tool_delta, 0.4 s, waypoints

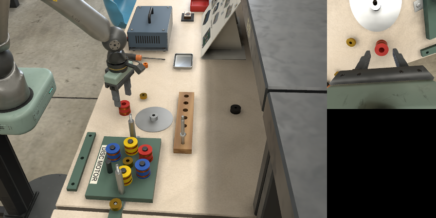R -169 717 938, 0 100 0, -43 0 -90, 60. Camera 782, -3 64 77, 100 4 0

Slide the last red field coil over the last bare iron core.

R500500532
